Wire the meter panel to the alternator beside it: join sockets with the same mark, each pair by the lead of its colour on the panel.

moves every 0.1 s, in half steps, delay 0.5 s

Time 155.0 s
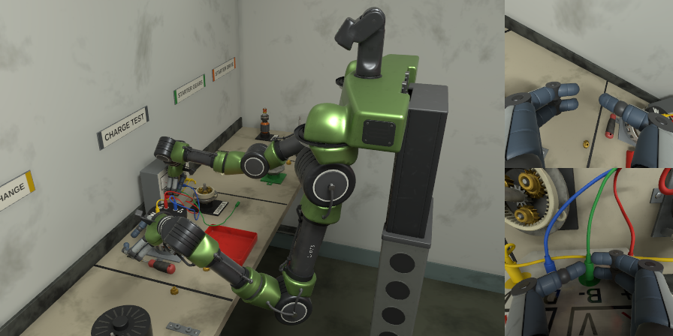C526 R422718635496600501470500405010t500486628i512512629m488514630e502665597 L413677495419554524509471595026t500522629i512479630m488479630e522709472

R508476498
R514464496
R520454497500502500500i500499500
R530450503503504505500i500498500
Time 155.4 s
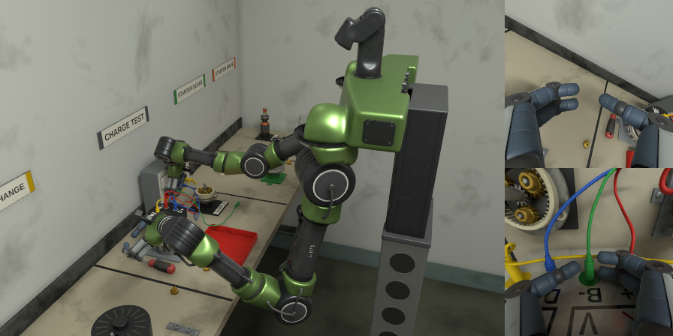C526 R421718636496600501470500405022t500480629i512519630m488519630e502666596 L413678496419554524509471595026t500522629i512479630m488479630e522709472

R543450514507508511500
R558450526510512516500
R572446537513516519500
R582442545516518523500
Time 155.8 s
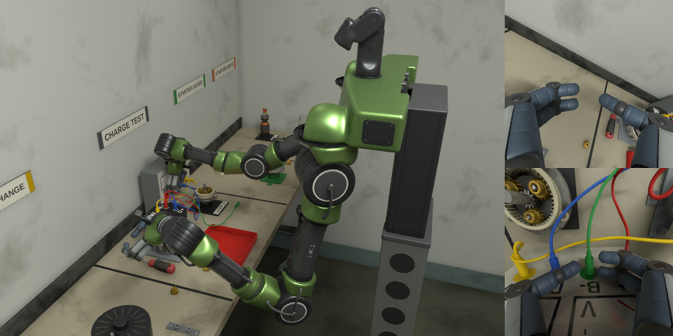C526 R422715635496600501470500405022t500480629i512521631m488518630e503666596 L413678495419554524509471595026t500522629i512479630m488479630e522709472

R592440551517518525500
R598440553517518525500
R603440554515518527500
R603442554513514528500
